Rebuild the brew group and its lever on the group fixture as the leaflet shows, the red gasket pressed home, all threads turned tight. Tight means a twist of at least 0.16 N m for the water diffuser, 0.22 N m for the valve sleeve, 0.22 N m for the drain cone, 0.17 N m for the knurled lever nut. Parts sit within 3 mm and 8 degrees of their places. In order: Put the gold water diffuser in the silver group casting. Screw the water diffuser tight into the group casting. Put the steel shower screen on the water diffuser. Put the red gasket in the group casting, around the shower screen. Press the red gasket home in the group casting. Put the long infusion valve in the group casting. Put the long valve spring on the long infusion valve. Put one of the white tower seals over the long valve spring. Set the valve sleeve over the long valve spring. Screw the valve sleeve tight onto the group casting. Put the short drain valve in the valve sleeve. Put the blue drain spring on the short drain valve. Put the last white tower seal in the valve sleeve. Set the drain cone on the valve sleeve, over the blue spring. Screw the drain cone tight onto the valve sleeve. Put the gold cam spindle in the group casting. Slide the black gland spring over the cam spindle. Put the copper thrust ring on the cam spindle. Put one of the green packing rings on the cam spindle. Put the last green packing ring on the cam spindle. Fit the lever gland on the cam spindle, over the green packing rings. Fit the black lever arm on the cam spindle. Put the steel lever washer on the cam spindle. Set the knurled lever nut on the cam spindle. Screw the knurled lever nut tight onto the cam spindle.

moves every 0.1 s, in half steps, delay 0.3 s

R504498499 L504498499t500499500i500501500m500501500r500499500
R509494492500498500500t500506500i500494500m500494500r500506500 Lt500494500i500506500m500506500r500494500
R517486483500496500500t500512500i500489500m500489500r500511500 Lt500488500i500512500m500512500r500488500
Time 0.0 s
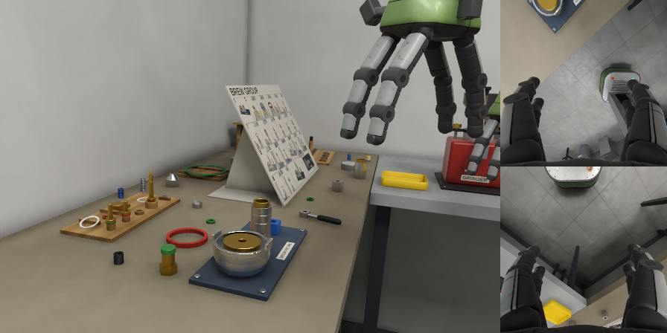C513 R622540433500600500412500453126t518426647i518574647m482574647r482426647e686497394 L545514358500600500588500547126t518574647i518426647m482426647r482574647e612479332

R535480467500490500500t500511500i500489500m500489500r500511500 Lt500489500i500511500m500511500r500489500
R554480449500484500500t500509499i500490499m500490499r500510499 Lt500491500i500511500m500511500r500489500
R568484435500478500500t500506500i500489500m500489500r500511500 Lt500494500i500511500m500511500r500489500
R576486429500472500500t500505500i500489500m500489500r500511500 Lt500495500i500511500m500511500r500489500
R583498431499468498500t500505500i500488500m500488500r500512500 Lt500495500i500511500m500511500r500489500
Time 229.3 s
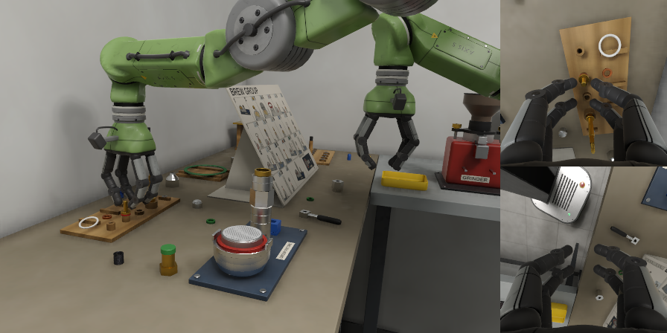C513 R568542447500600500400500509031t518477646i518524647m482524647r482476647e640501428 L445562436500600500412500547019t518518647i518482647m482482647r482518647e508488392

hold
Li500508500
hold
Lt500495499i500507499
Lt500494498i500509497
Lt500492497i500511496
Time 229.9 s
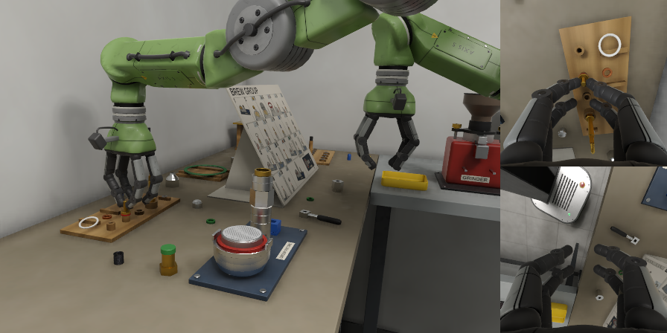C513 R568542447500600500400500509031t518477646i518524647m482524647r482476647e640501428 L445562436500600500411500547005t518510647i518489648m482482647r482518647e508488393

Lt500491496i500513494
Lt500490495i500515493
Lt500490494i500516491
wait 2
L502492498
L502486498
L502478498
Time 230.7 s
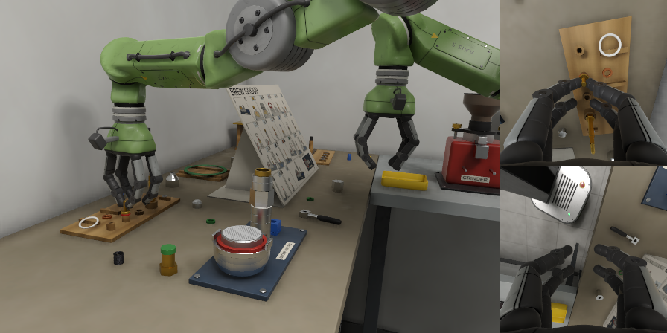C513 R568542447500600500400500509031t518477646i518524647m482524647r482476647e640501428 L445562436500600500411500547002t518509646i518491646m482482647r482518647e508488393

L502472500
L502470500
L504474499
L503484497
hold
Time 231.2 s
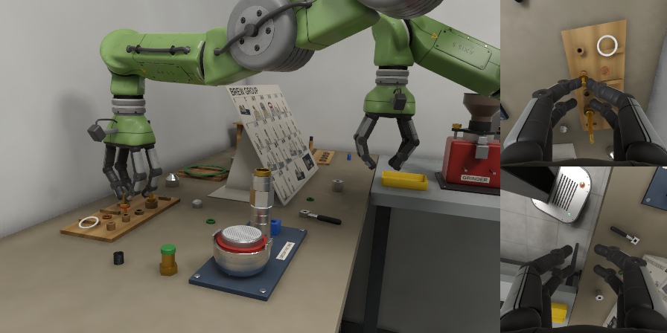C513 R568542447500600500400500509031t518477646i518524647m482524647r482476647e640501428 L445558436500600500411500547002t518509646i518491646m482482647r482518647e509488392

hold
L502498500
L502496500
L509484504
L521472510
L541456520500502500500
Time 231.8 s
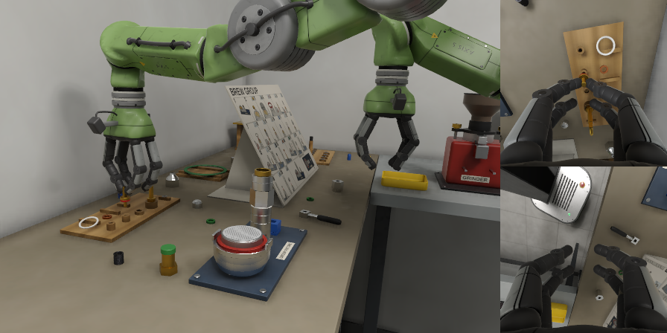C513 R568542447500600500400500509031t518477646i518524647m482524647r482476647e640501428 L445555436500600500411500547002t518509646i518491646m482482647r482518647e509488392

L559446528500506500500
L578450538500510500500
L590464544500514500500
L592476547500514498500
L584482547500512498500
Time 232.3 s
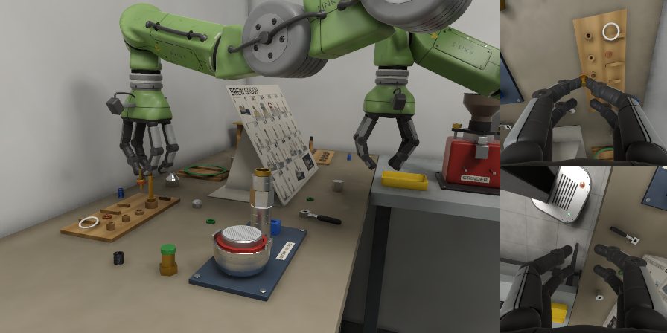C513 R568542447500600500400500509031t518477646i518524647m482524647r482476647e640501428 L454546441499600500413499549002t518509646i518491646m482482647r482518647e514490393

L563490535500508498500
L542500524
L521502510
hold
hold
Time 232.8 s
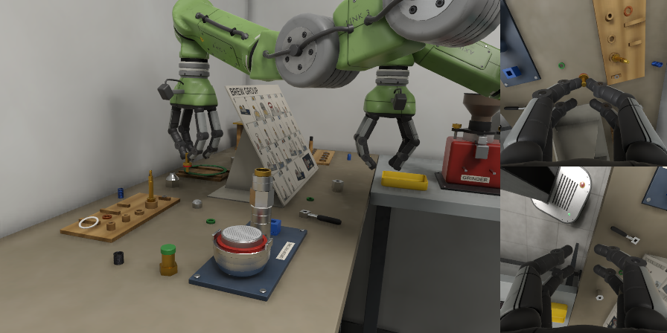C513 R569542447500600500400500509031t518477646i518524647m482524647r482476647e640501428 L474541452499600500418499557002t518509646i518491646m482482647r482518647e525494396

hold
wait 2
L500500498
hold
hold
L502498498
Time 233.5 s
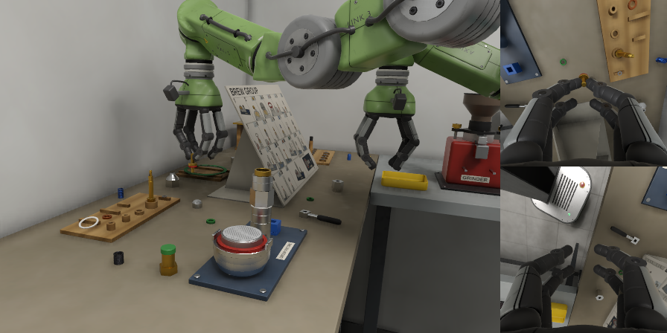C513 R568542447500600500400500509031t518477646i518524647m482524647r482476647e640501428 L475541453500600500418500557002t518509646i518491646m482482647r482518647e526494397

hold
B499500501
B493503511
B482507528
B470512546
B461515558
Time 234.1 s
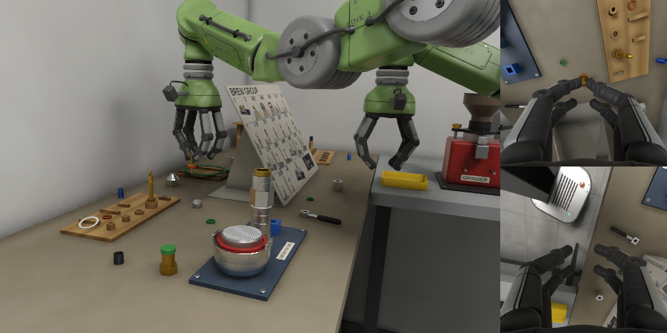C513 R568542447500600500400500509031t518477646i518524647m482524647r482476647e640501428 L475542453500600500418500557002t518509646i518491646m482482647r482518647e526494396

B457516563
B460514559
B468512548
B481507530
hold
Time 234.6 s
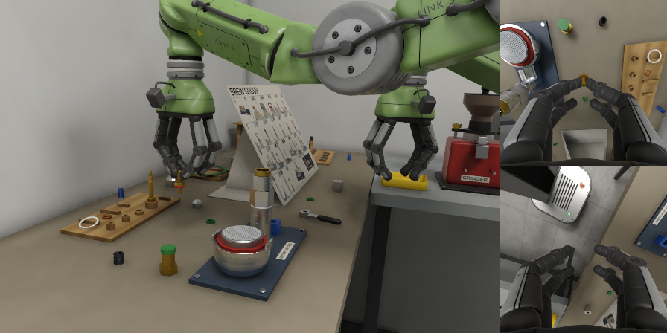C513 R568541422500600500400500491031t518477646i518524647m482524647r482476647e642501419 L475541411500600500409500541002t518509646i518491646m482482647r482518647e534494369

hold
hold
hold
hold
hold
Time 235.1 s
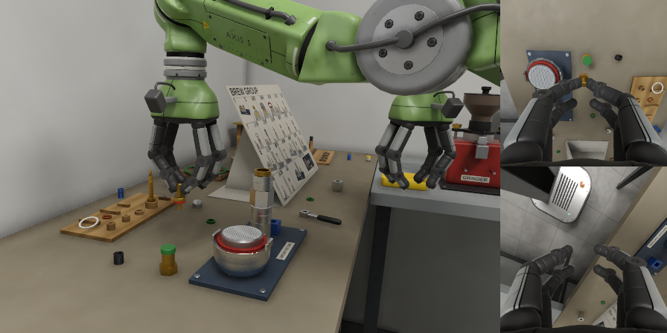C513 R569542414500600500401500484031t518477646i518524647m482524647r482476647e643501414 L478542397500600500406500534002t518509646i518491646m482482647r482518647e541494355

hold
hold
hold
hold
L506488502
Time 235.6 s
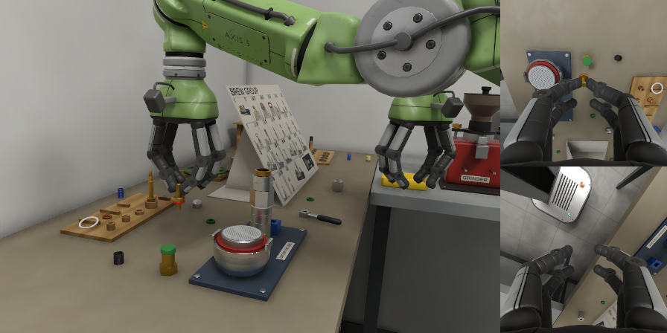C513 R570541413500600500401500484031t518477646i518524647m482524647r482476647e643501414 L478541396500600500406500534002t518509646i518491646m482482647r482518647e541494354

L518474503
L536458507
L551450516
L565450531
L572456541500500500500
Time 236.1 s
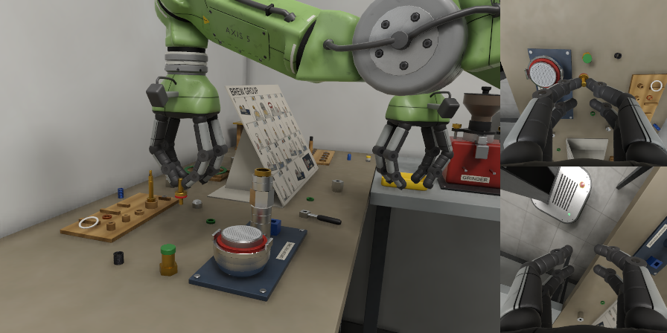C513 R569542414500600500401500484031t518477646i518524647m482524647r482476647e643501414 L479539397500600500406500534002t518509646i518491646m482482647r482518647e541494355

L578460545
L580462543
L577466539
L569474533
L547494522
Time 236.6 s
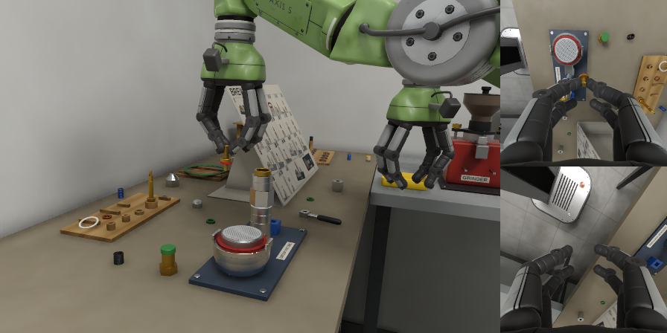C513 R569542414500600500401500484031t518477646i518524647m482524647r482476647e643501414 L494528405499600501406499534002t518509646i518491646m482482647r482518647e550491357

L524512509
L508512502
Le513462486
L500500498
Le511462486
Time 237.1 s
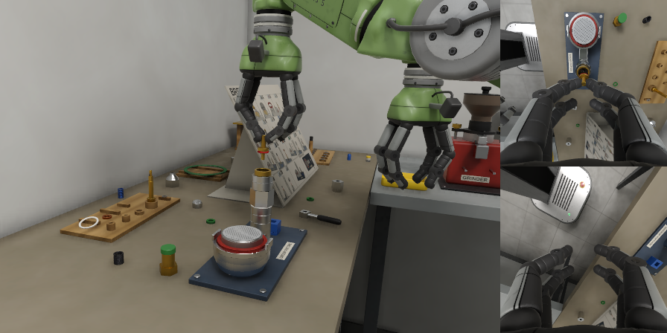C513 R569542414500600500401500484031t518477646i518524647m482524647r482476647e643501414 L509524412499600500406499534002t518509646i518491646m482482647r482518647e557490359

Le511460486
Le511458486
hold
hold
L500504498
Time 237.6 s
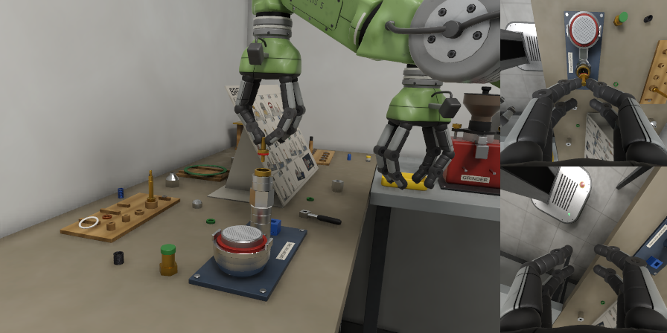C513 R569542414500600500401500484031t518477646i518524647m482524647r482476647e643501414 L509525412500600500406500534002t518509646i518491646m482482647r482518647e557490359

L502508498
L502512496
L502512496e504508498
L502512498e504504498
L502512498e504502498
L502516498e504506498
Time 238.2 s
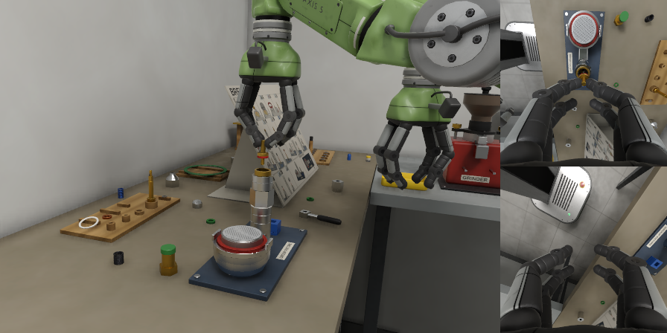C513 R569542414500600500401500484031t518477646i518524647m482524647r482476647e643501414 L509527412500600500406499534002t518509646i518491646m482482647r482518647e557492358

L502518498e504510496
L502522498e504512496
L502524498e504512494
L502520498
L502512498
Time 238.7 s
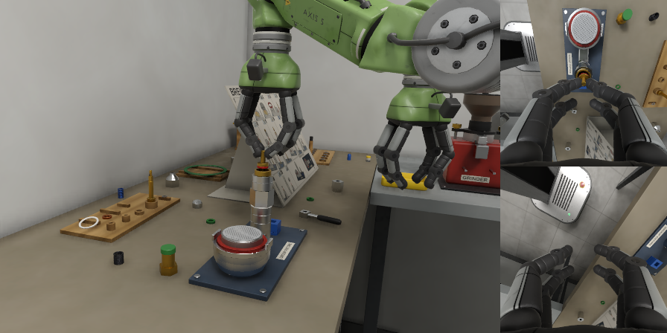C513 R569542414500600500401500484031t518477646i518524647m482524647r482476647e643501414 L509531412500600500406500534002t518509646i518491646m482482647r482518647e558493358

L500506498502500502500
Lt500498501i500502501
L502502498i500504501
Lt500498502i500506500
Lt500509501i500493500
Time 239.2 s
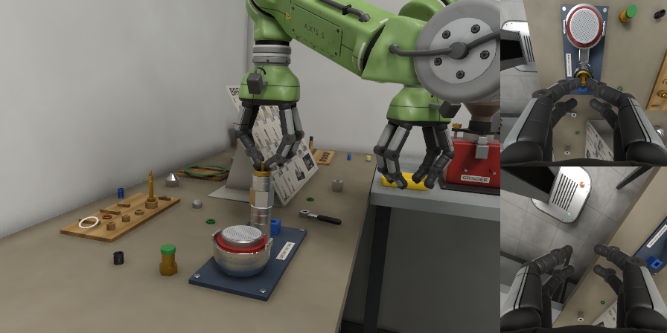C513 R569542414500600500401500484031t518477646i518524647m482524647r482476647e643501414 L509535412500600500406499534002t519509646i518490646m482482647r482518647e558495357

Lt500520498i500486499
Lt500520495i500488497
Lt500511497i500486498
Lt500498501i500480501
Lt500493502i500487503
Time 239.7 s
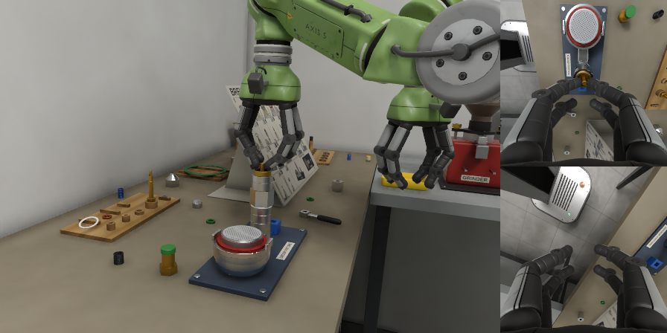C513 R569542414500600500401500484031t518477646i518524647m482524647r482476647e643501414 L509535412499600501406498534013t518518648i518488646m482482647r482518647e559496357

L502498498500500500500t500493502i500501503
Lt500495500i500509501
Lt500498500i500510500
Lt500499500
Li500503500
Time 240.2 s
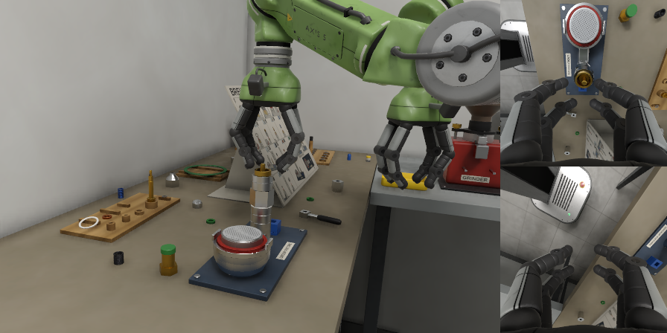C513 R569542414500600500401500484031t518477646i518524647m482524647r482476647e643501414 L509536412499600501406499534036t518522646i518470647m482482647r482518647e559496357

hold
hold
hold
L502488498
L500478498
L500472498
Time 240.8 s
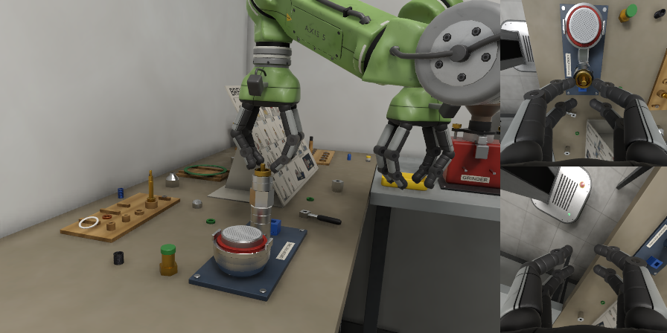C513 R569542414500600500401500484031t518477646i518524647m482524647r482476647e643501414 L509536412499600501406499534024t518520647i518480647m482482647r482518647e559496357

L502476498
L502484498
hold
hold
hold
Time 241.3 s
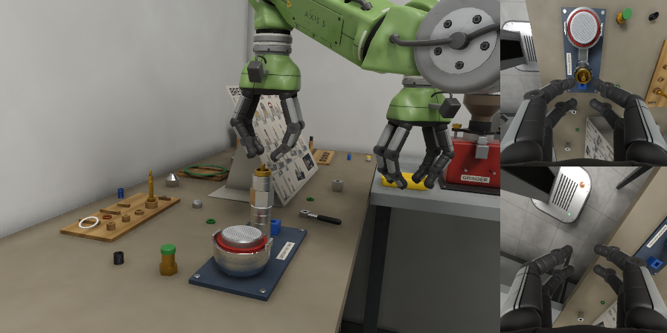C513 R569542414500600500401500484031t518477646i518524647m482524647r482476647e643501414 L509531412499600501406499534024t518520647i518480647m482482647r482518647e558493357

Lt500505500i500495500m500493500r500507500
Lt500511500i500490500m500487500r500512500
Lt500515500i500485500m500483500r500517500
Lt500516500i500483500m500482500r500518500
Lt500517500i500482500m500482500r500518500
Lt500517500i500481500m500482500r500518500
Lt500517500i500481500m500482500r500518500
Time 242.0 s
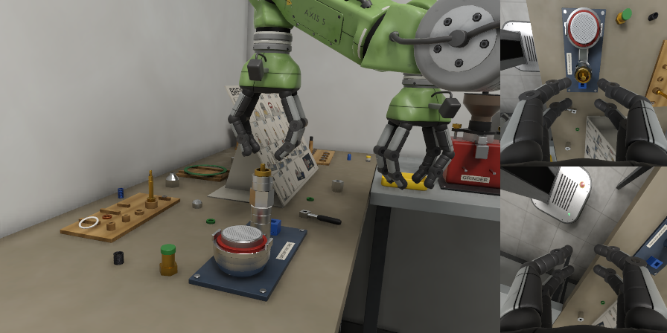C513 R569542414500600500401500484031t518477646i518524647m482524647r482476647e643501414 L509531412499600501406499534043t518530647i518471647m482471647r482529647e558492357

Lt500515500i500482499m500482499r500519499
Lt500517500i500484500m500484500r500516500
Lt500516500i500487500m500487501r500513501
Li500491500m500491500r500509500
Li500493499m500493499r500507499
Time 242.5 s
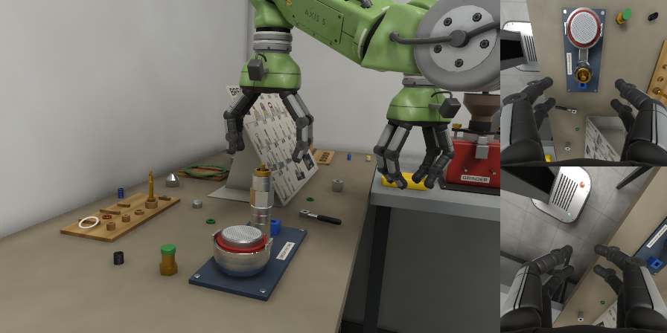C513 R569542414500600500401500484031t518477646i518524647m482524647r482476647e643501414 L509531412499600501406499534098t518557647i518443647m482443647r482557647e558492357

Lm500496499r500504499
Lt500501500
Lt500499500i500501500m500501500r500499500
L500492496500498500500t500492500i500507500m500507500r500493500
L500484494500496500500t500488500i500512500m500512500r500488500
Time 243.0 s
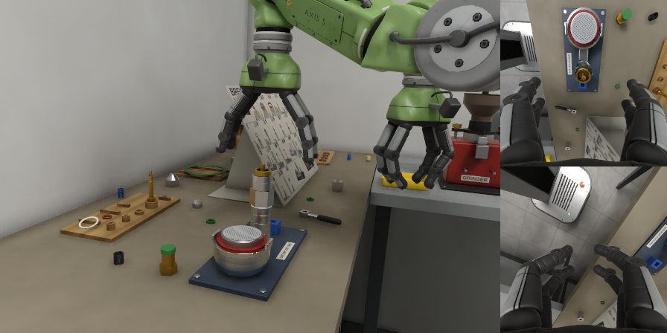C513 R569542414500600500401500484031t518477646i518524647m482524647r482476647e643501414 L509531412499600501406499534126t519573647i518427647m482427647r482573647e558492357

L500470492500490500500i500508500m500508500r500492500
L500458490498482498500t500487502i500522503m500522503r500478503
L500462494498482498500t500504500i500501500m500501500r500499500
L504482504t500503499i500499499m500498499r500501499
L504496508500496500500t500502498m500493498
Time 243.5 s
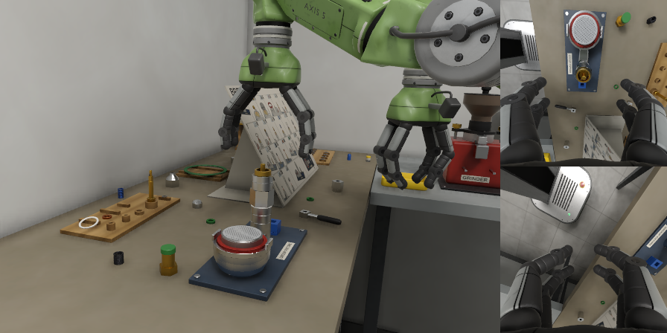C513 R569542414500600500401500484031t518477646i518524647m482524647r482476647e643501414 L508528412499600501405499531109t519562647i518437647m482437647r482563647e558491357

Lt500482501i500527499m500526499r500474499
L502498500t500463499i500553493m500553493r500447493
Lt500504499i500493499m500493499r500507499
Lt500517498
Lm500467500
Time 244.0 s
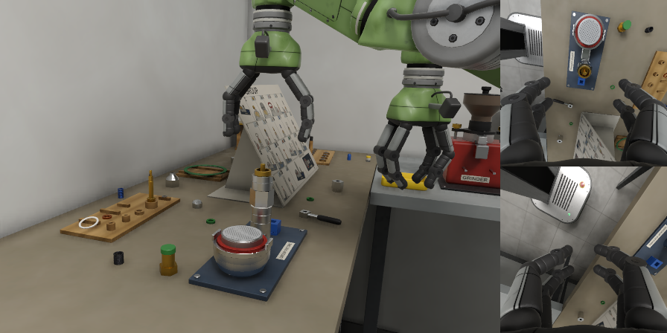C513 R569542414500600500401500484031t518477646i518524647m482524647r482476647e643501414 L509523412500600500403500523103t519561647i518442647m482441647r482558647e557487358

hold
Le506480492
Le506480492
Le506480492
Le506480492
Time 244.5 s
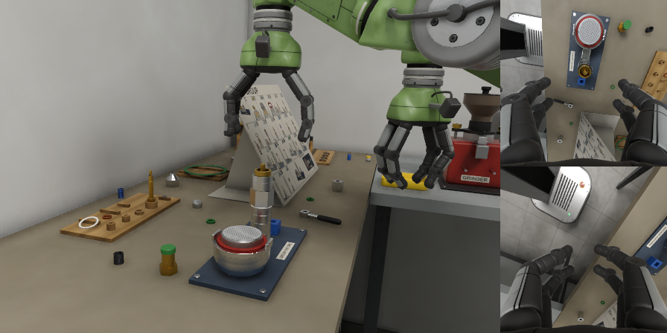C513 R569542414500600500401500484031t518477646i518524647m482524647r482476647e643501414 L509523412500600500403500523103t519560646i518441647m482441647r482559647e557487358

L502500496
hold
B505499500
B514496500
B524492500
B533489500
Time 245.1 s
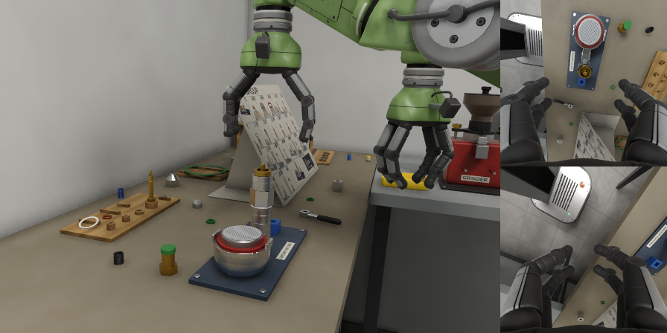C513 R569542414500600500401500484031t518477646i518524647m482524647r482476647e643501414 L509523412500600500403500523104t519560646i518440647m482440647r482560647e557487358

L492504508 B541487501
B548485501
B552483501
B556482500
B558481500
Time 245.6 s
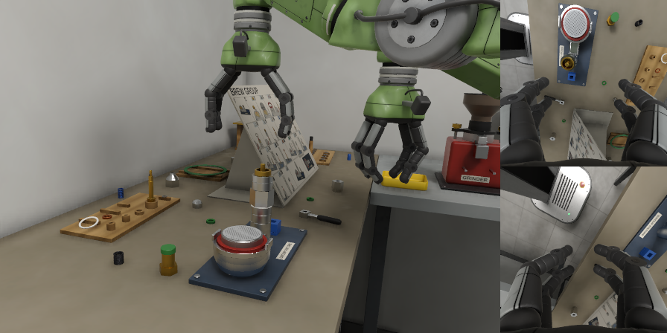C513 R559541422500600500401500483031t518477646i518524647m482524647r482476647e632501422 L499523420500600500403500523104t519560646i518440647m482440647r482560647e547487367

B558481500
B557482501
B553483501
B549484501
B543486500
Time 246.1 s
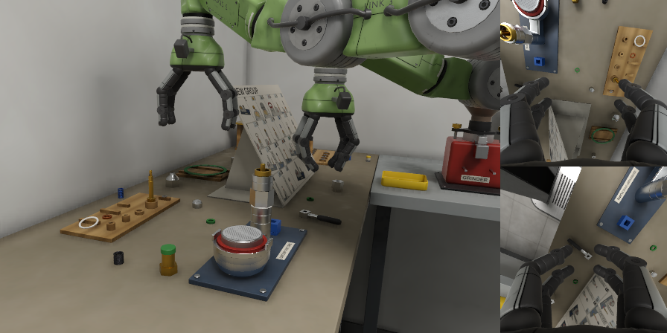C513 R535542441500600500401500483031t518477646i518524647m482524647r482476647e608501441 L474523439500600500403500522104t519560646i518440647m482440647r482560647e523487386

B535489500
B526492500
B517495501
B508497500
hold
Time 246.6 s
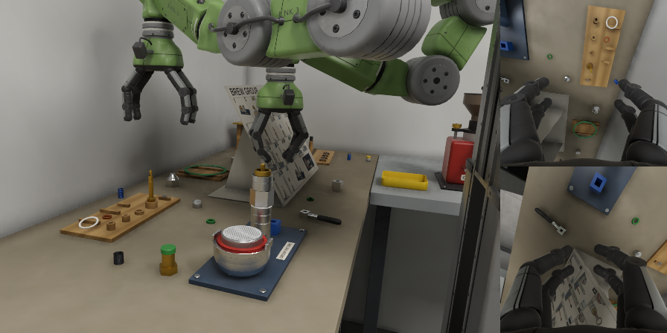C513 R515542457500600500401500483031t518477646i518524647m482524647r482476647e589501457 L454523455500600500403500522104t518560646i518440647m482440647r482560647e504487401

hold
hold
hold
hold
hold
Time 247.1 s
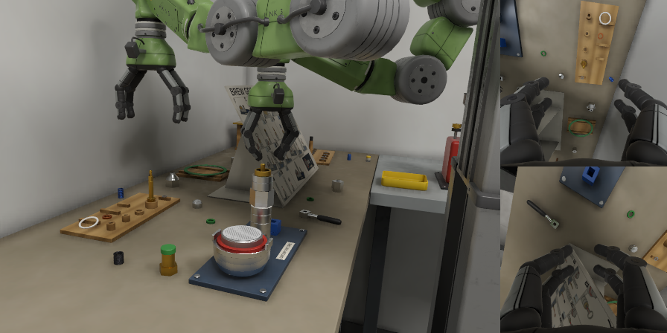C513 R512542460500600500401500483031t518477646i518524647m482524647r482476647e586501460 L451523457500600500403500522104t518560646i518440647m482440647r482560647e500487404

hold
hold
hold
L492490504500494500500
L476486511502486500500e481482515
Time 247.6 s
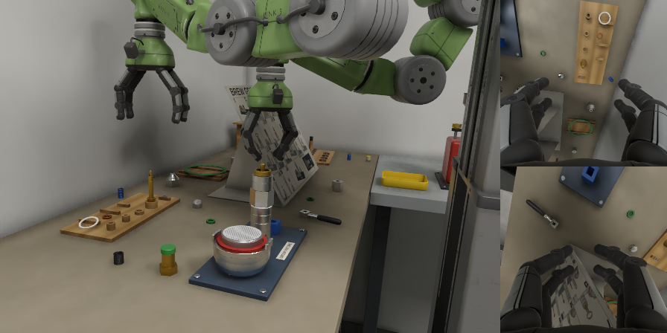C513 R511542460500600500401500483031t518477646i518524647m482524647r482476647e585501460 L451523458500600500402500522104t518560646i518440647m482440647r482560647e500487404

L461492518502476500500e471478519
L455506524504468500500e469484521
Re500500500 L461518524504462500500e473498519
L471528521504462502500
L483536517506462502500
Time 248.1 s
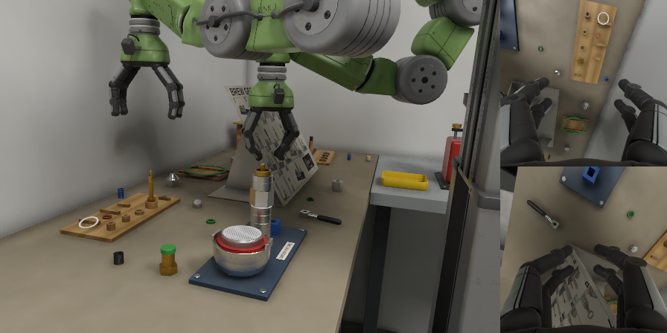C513 R512542460500600500401500483031t518477646i518524647m482524647r482476647e585501460 L447522460500600500401500513104t518560646i518440647m482440647r482560647e496484407

L491540514506462502500
L496542508504462502500
L498542506504462502500
L496542506504462502500
L494542508504462502500
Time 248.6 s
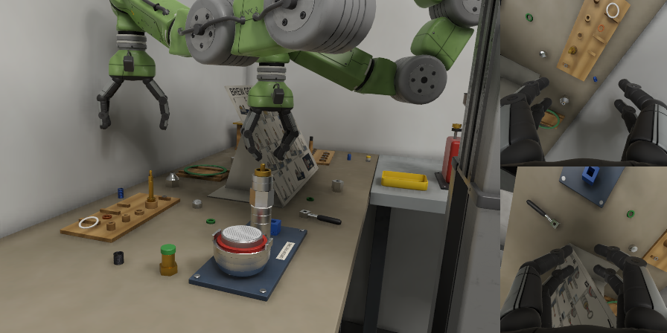C513 R512542460500600500401500483031t518477646i518524647m482524647r482476647e585501460 L439529466499600503402500479104t519560646i518440647m482440647r482560647e492487410

L492542508504464502500
L490544506504464502500
L486544507504462504500
L484548507504462504500
L480554509504464504500
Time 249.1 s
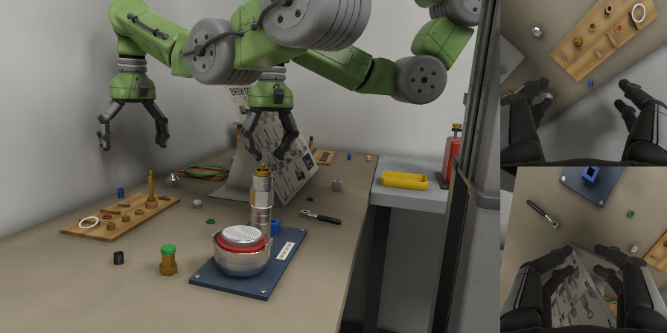C513 R511542460500600500401500483031t518477646i518524647m482524647r482476647e585501460 L437541468497600505414500448104t518560646i518440647m482440647r482560647e492495410

L476556509504466502500
L482550507502478502500
L492540502502490502500
L500522498
L502508496
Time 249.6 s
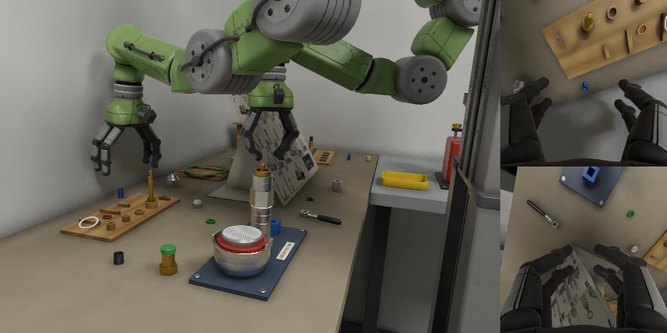C513 R512542460500600500401500483031t518477646i518524647m482524647r482476647e585501460 L432554471493600506435500424104t519560646i518440647m482440647r482560647e490497412

L502498498
hold
hold
hold
L500498500
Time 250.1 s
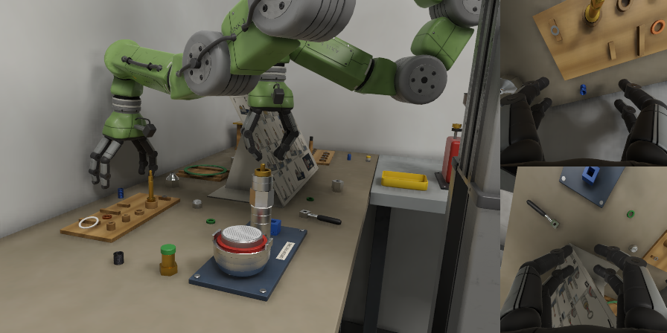C513 R512542460500600500401500483031t518477646i518524647m482524647r482476647e585501460 L431560471491599506439500421104t519560646i518440647m482440647r482560647e490498412

hold
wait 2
Lm500519500r500481500
Lm500530501r500470501
Lm500528500r500472500
Lm500523499r500477499
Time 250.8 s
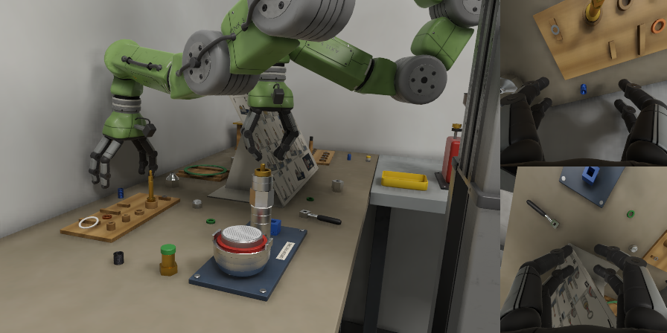C513 R511542460500600500401500483031t518477646i518524647m482524647r482476647e585501460 L431560471491599506439500421104t518560646i518440647m482440647r482560647e490498412

Lm500516499r500485499
hold
Lr500495500
Lr500498500
hold
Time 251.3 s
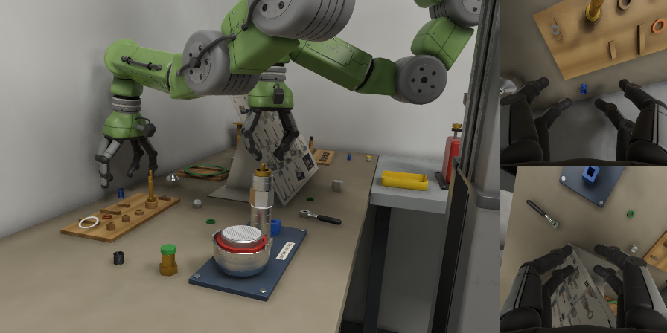C513 R511542460500600500401500483031t518477646i518524647m482524647r482476647e585501460 L431560471491599506439500421104t518560646i518440647m482476647r482524647e490498412

hold
L502510498
L502522498
L502530498
L502530498
L502526498
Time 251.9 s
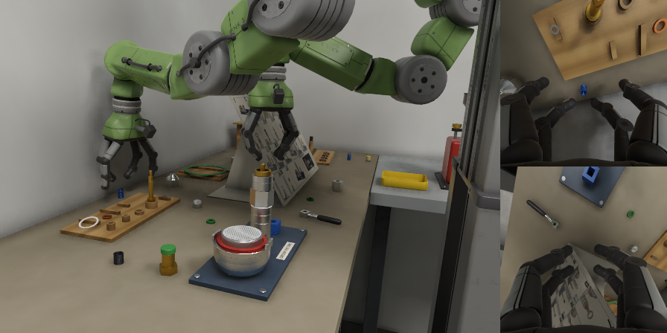C513 R511542460500600500401500483031t518477646i518524647m482524647r482476647e585501460 L431561471492599506439500421104t519561646i518440647m482481647r482520647e490498412

L502520496
L500510498
hold
hold
L502498498
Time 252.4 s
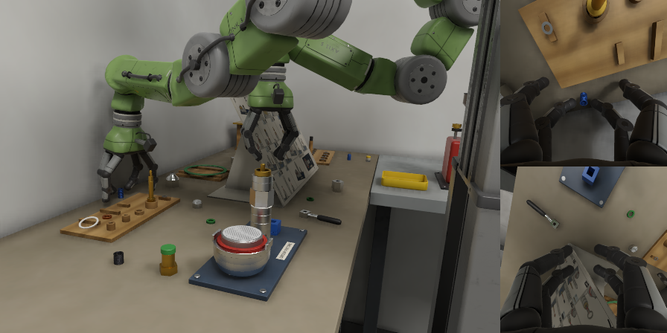C513 R511542460500600500401500483031t518477646i518524647m482524647r482476647e585501460 L431568472491599506439500421104t518561646i518440647m482481647r482520647e490499412

Lm500508500r500491500
hold
Lr500493500
hold
Lm500504499r500496499
Lm500506499r500495498
